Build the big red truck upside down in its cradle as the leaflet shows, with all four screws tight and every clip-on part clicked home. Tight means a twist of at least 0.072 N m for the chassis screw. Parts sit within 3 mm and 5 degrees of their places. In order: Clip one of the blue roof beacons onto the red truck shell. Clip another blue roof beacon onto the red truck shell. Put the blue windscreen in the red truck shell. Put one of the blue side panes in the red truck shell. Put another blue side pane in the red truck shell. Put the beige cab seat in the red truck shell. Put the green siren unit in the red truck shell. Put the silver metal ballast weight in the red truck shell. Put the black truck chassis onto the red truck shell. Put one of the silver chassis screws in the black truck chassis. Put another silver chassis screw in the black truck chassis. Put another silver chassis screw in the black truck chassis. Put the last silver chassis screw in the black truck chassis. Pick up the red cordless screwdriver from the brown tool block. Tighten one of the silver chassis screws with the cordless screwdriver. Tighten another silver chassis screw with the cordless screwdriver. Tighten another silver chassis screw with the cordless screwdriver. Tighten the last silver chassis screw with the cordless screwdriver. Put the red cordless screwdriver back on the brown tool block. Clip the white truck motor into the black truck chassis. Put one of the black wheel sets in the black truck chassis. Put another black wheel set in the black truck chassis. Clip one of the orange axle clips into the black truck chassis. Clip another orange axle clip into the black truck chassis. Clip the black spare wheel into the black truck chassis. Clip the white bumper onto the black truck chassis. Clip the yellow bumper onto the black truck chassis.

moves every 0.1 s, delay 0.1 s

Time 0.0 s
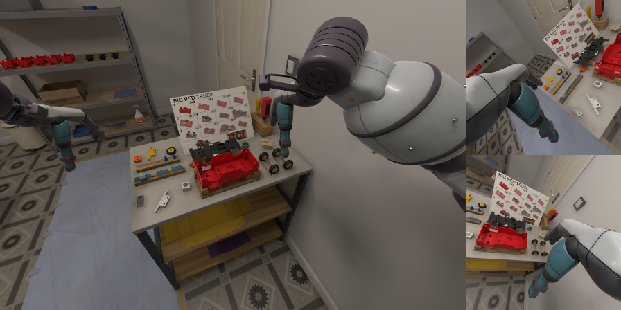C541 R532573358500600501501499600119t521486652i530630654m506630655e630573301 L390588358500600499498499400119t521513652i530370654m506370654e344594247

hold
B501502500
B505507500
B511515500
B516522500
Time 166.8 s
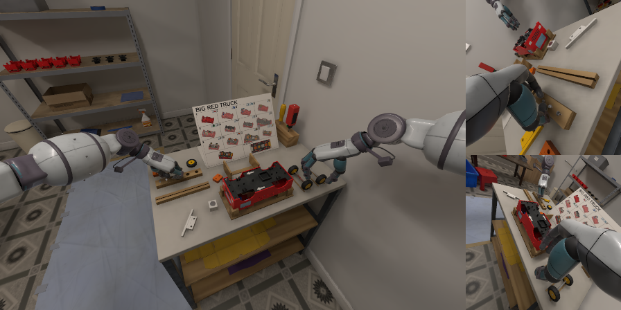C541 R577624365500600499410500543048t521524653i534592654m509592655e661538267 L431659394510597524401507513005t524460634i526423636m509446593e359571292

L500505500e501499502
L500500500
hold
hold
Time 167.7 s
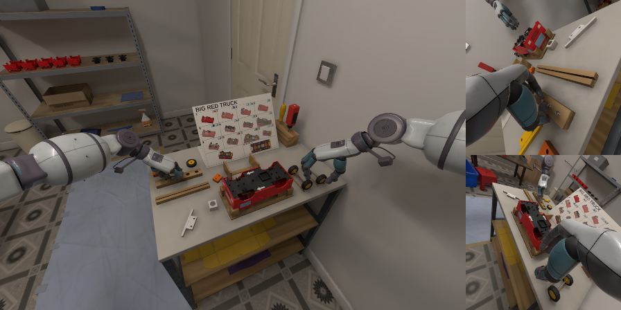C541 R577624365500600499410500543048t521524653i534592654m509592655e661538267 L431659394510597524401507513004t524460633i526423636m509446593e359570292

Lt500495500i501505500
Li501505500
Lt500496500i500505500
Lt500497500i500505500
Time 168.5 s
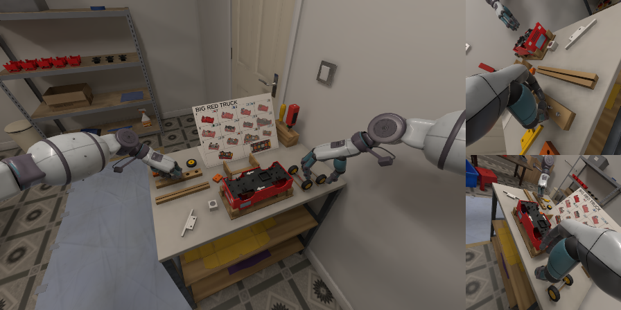C541 R577624365500600499410500543048t521524653i534592654m509592655e661538267 L431658394510597524401507513000t524454634i527431636m509446593e359570292

Lt501496498
Lm500500496
Lm500500496
Lm500500496
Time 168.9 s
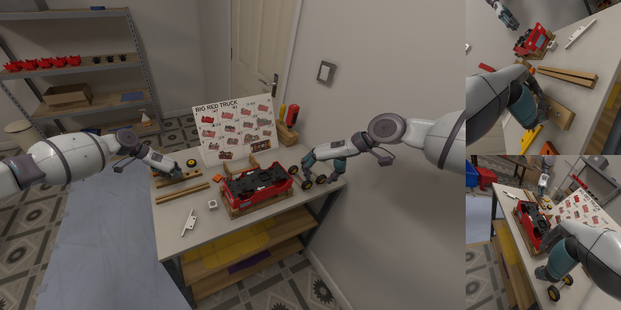C541 R577624365500600499410500543048t521524653i534592654m509592655e661538267 L431658394510597524401507513000t524454633i527431636m509446588e359570292

Lm500500496
hold
Lt500497499m500499497
hold
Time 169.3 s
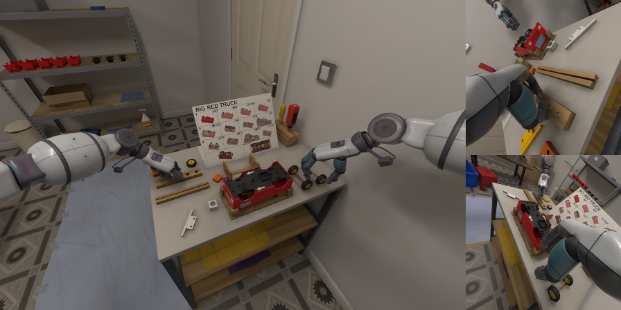C541 R577624365500600499410500543048t521524653i534592654m509592655e661538267 L431658394510597524401507513000t524454633i527431636m509446584e359570292

hold
L500498500
L500496500
L500492500
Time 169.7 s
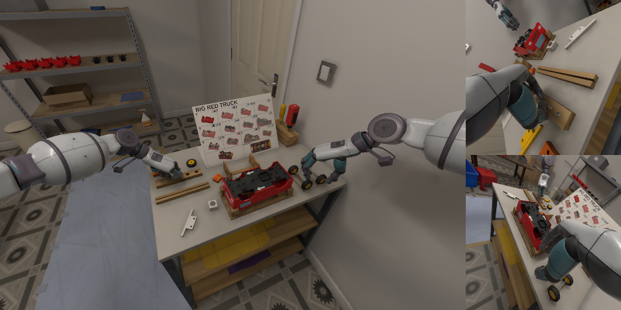C541 R577624365500600499410500543048t521524653i534592654m509592655e661538267 L431658394510597524401507513000t524454634i527431636m509445582e359569292

L500487500
L502477499
L507468496
L520465488
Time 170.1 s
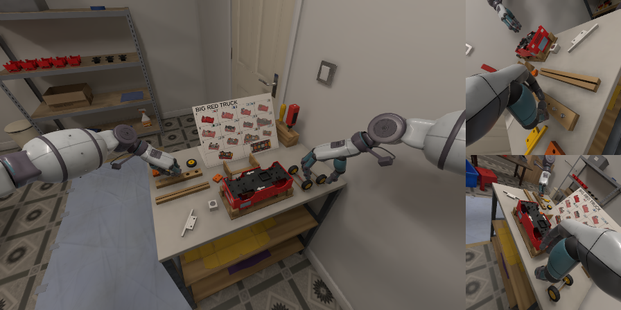C541 R577624365500600499410500543048t521524653i534592654m509592655e661538267 L432651394510597524401507513000t524454634i527431636m509445582e357566291

L535468480
L546472473e496486499
L552474470e498485501
L555477468e501487504
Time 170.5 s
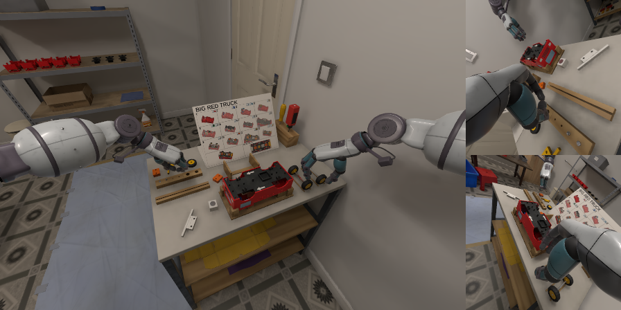C541 R577624365500600499410500543048t521524653i534592654m509592655e661538267 L447638385509597524401506513000t524454634i527431636m509445582e354560290

L555480467e504489508
L556481467
L556484467
L557487467e514493517
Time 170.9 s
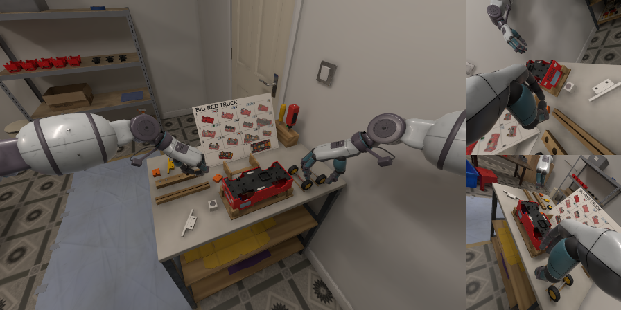C541 R577624365500600499410500543048t521524653i534592654m509592655e661538267 L470629371509597524401506513000t524454634i527431636m509445582e357556294

L557490467e517492520
L553494469e519494521
L547498472
L536505478
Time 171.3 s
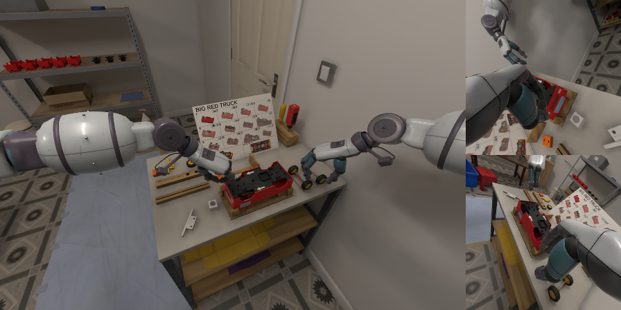C541 R577624365500600499410500543048t521524653i534592654m509592655e661538267 L493626358509597524401506513000t524454634i527431636m509445582e365553303

L524510486
L512513493
L505513497
L500512499
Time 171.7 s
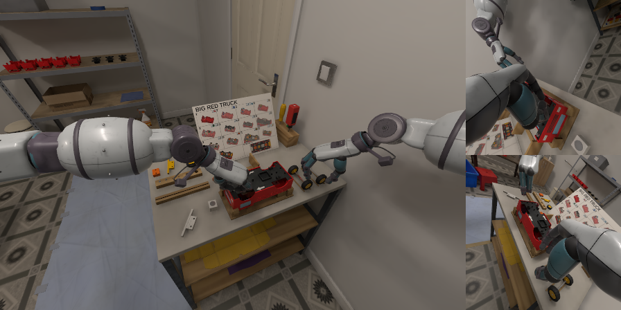C541 R577623365500600499410500543048t521524653i534592654m509592655e661538267 L502630353509597524401506513000t524454634i527431636m509445582e369556306

L499509500
L500506501
L500504500
hold
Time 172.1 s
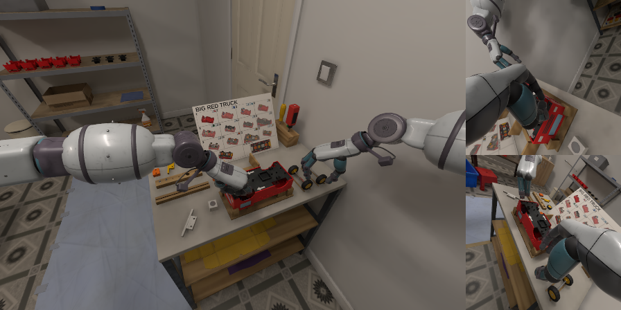C541 R577623365500600499410500543048t521524653i534592654m509592655e661538267 L502633353510597524401507513000t524454634i527431636m509445582e369558306

hold
hold
L501502501502500504500e506492506
L502503502503500507500
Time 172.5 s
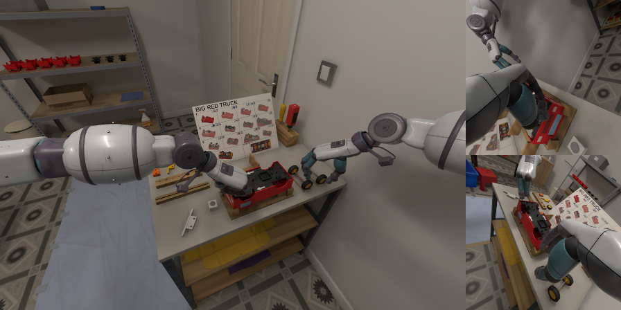C541 R577624365500600499410500543048t521524653i534592654m509592655e661538267 L502634353508597525401505513000t524454634i527431636m509445582e370557306

L503503502502500506500
L501505500
L500505500
L499504500
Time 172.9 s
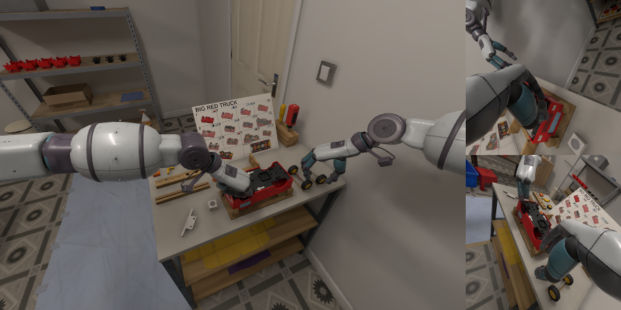C541 R577624365500600499410500543048t521524653i534592654m509592655e661538267 L502636353503597526401499513000t524454634i527431636m509445582e372556309

L499504500
L500504500
hold
hold
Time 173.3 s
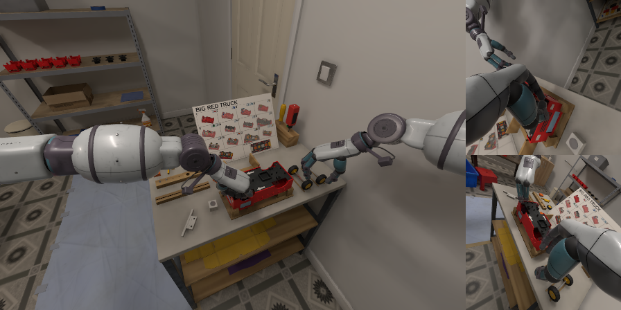C541 R577624365500600499410500543048t521524653i534592654m509592655e661538267 L502637353503596526401499513000t524454634i527431636m509445582e372557309

L500500500
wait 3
L500502500
L500503500
L500504500
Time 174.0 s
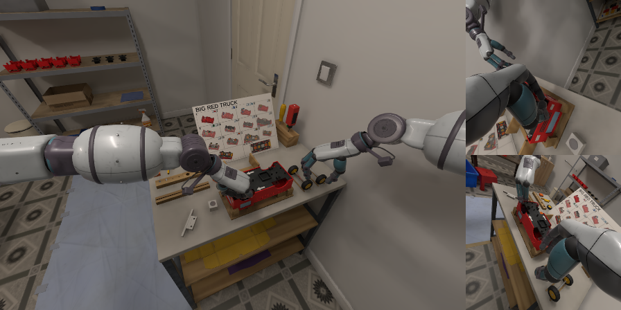C541 R577624365500600499410500543048t521524653i534592654m509592655e661538267 L502638353503596526401499513000t524454634i527431636m509445582e372557309

L500503500
L500503500
L500503500
L500500500
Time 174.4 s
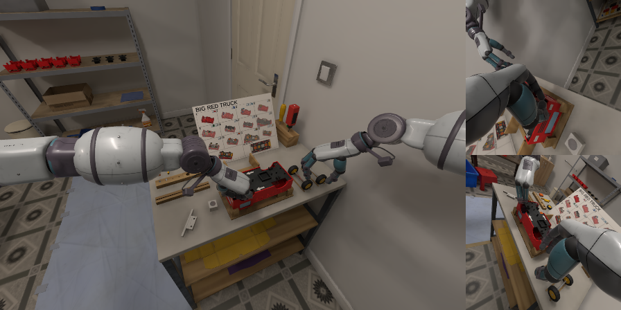C541 R577624365500600499410500543048t521524653i534592654m509592655e661538267 L502639354503596526401499513000t524454634i527432636m509445582e372558309

hold
hold
hold
hold
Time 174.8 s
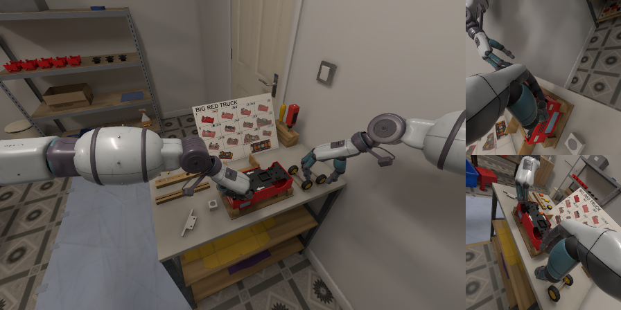C541 R577624365500600499410500543048t521524653i534592654m509592655e661538267 L502639353503596526401499513000t524454634i527432636m509445582e372558308

hold
hold
L500500500500500499500
L499500500
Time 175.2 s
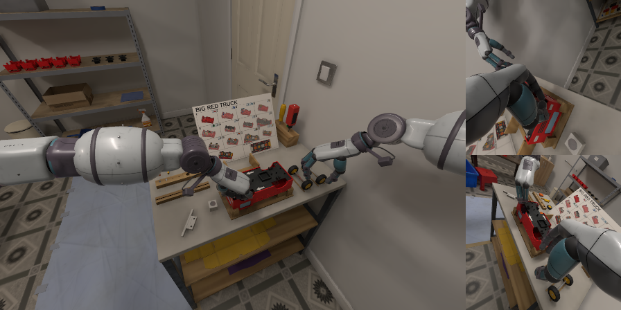C541 R577624365500600499410500543048t521524653i534592654m509592655e661538267 L502639353503596526401499513000t524454634i527432636m509445582e372558308

hold
L499501499
hold
L500502499
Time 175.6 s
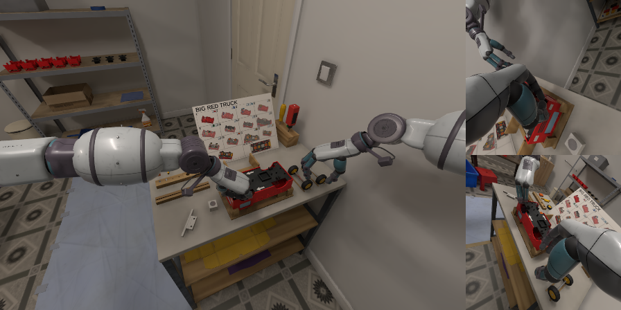C541 R577624365500600499410500543048t521524653i534592654m509592655e661538267 L502639353504596526401500513000t524454634i527431636m509445582e372558308

hold
L500500500
L500501499
hold
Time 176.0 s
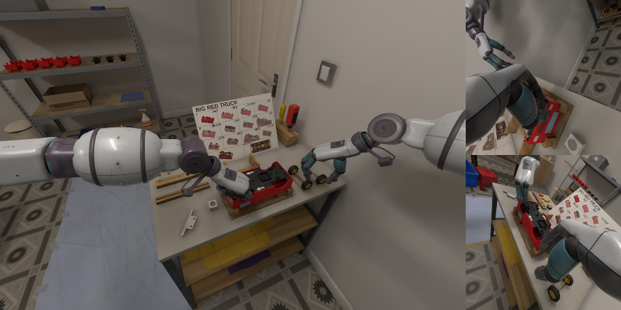C541 R577624365500600499410500543048t521524653i534592654m509592655e661538267 L502639353504596526401500513000t524454634i527432636m509445582e372558308

hold
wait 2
Lt501498499
Lt500499500i500501500
Lt500501500i500499500
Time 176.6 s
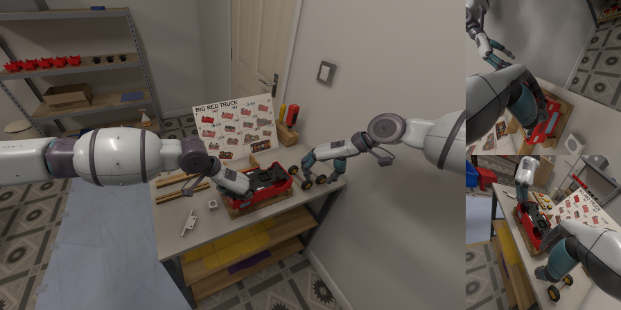C541 R577624365500600499410500543048t521524653i534592654m509592655e661538267 L502639353504596526401500513000t524454634i527432636m509445582e372558308

L500501499
Lt500502500i500498500
L500501500t500502500i500498500
Lt500504500i499495501
Lt500504500i498491501m500500504
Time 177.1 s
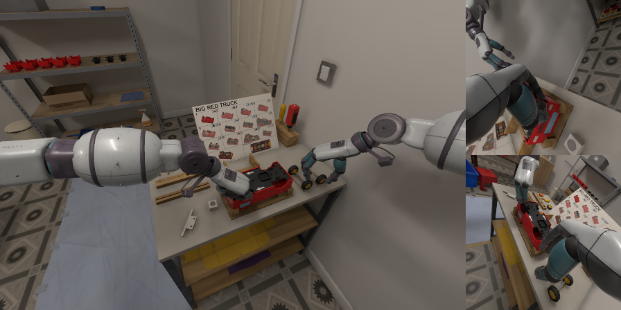C541 R577624365500600499410500543048t521524653i534592654m509592655e661538267 L502639353504596526401500513000t524456634i528431635m509445582e372558308

Li498491501m500500507
Li499492500m500500508
Lm500500506
Lt501500500i500499500m500500504
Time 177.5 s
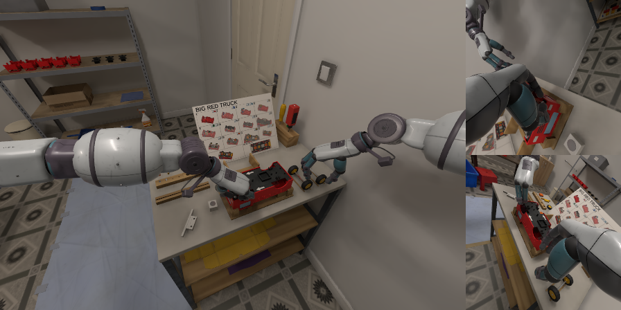C541 R577624365500600499410500543048t521524653i534592654m509592655e661538267 L502639353504596526401500513006t524460634i526421635m509446589e372558308

Li500503500
Lt500499499i500504500m500500502
hold
Li500502500
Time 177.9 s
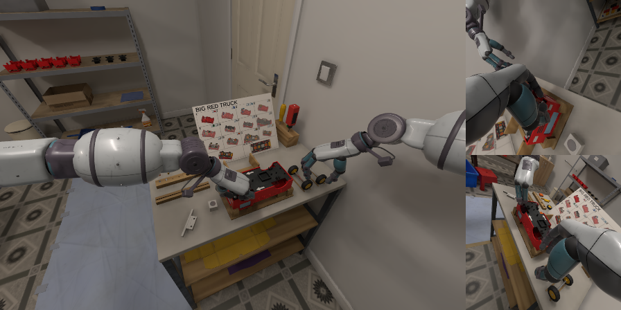C541 R577624365500600499410500543048t521524653i534592654m509592655e661538267 L502639353504596526401500513005t524460633i526423635m509446592e372558308

hold
hold
R506501488500508500500 L500491500t500501500
R512503475500517500500 L499482500
R518505463500525500500 L492476503501501500500
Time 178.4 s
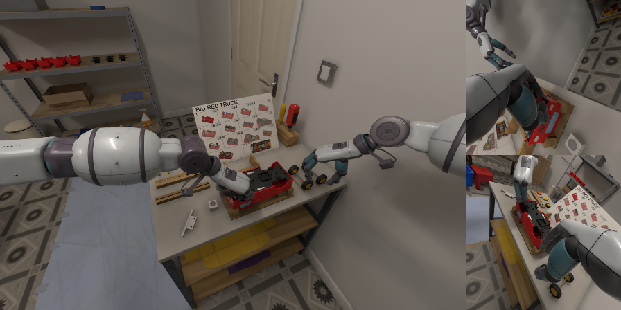C541 R579624360500600499416501554048t521524653i534592654m509592655e664538259 L502636353504596526401500513004t524460633i526424635m509446593e371557307

R520506456500529500500 L484476506i500499500
R520509454501530500500 L471483514500503499500
R519511455501531500500 L458493521499504499500e479496481
R517516461500528500500 L448503528498505499500e478501479
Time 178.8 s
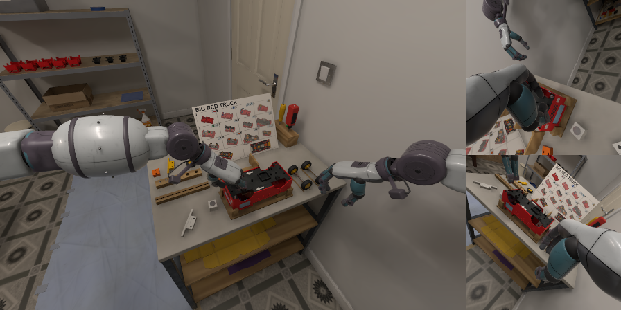C541 R587628343500600500446500584048t521524653i534592654m509592655e671541236 L491629359506596527402501517005t524460633i526423635m509446593e364554302

R514519470500522500500 L443507530499505499500e481507479
R509517481500514500500 L441512530499506499500e483510480
R504508492 L441513531499506499500e487509483
L442515531499505499500e492508489
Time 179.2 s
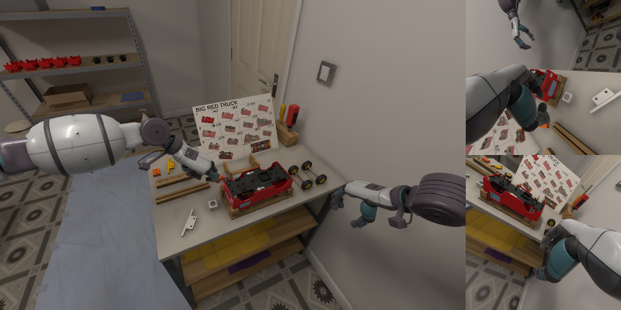C541 R592634334499600501466499594048t521524653i534592654m509592655e672544226 L467632371510596525403504526005t524460633i526423635m509446593e357557294

L443517530499505500500
L443520529499505500500
L443521529499505500500
L448522527499505500500e506510504
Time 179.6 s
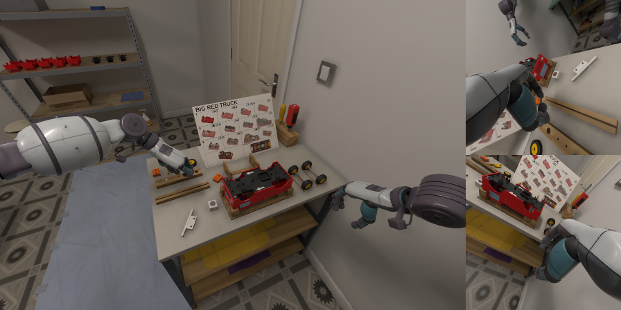C541 R592634334499600500466499594048t521524653i534592654m509592655e672543226 L443640383514597522406506533005t524460633i526423635m509446593e356563291

L456522524499504500500e508508507
L466521518500503500500e509508508
L476519513500502501500
R500500500 L485514509
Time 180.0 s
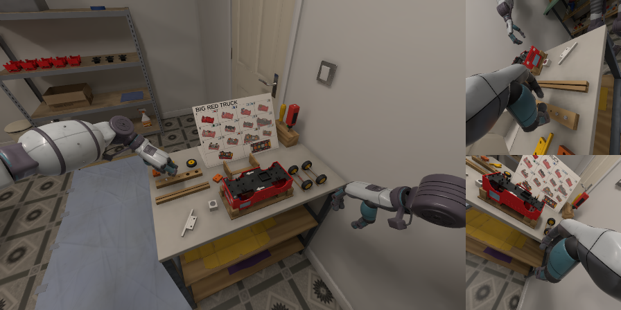C541 R592634334499600500466499594048t521524653i534592654m509592655e672543226 L428648390517596521408508538005t524460633i526423635m509446593e359566293

L492514504500501501500
L496511502
L498507501500500501500
L499505501
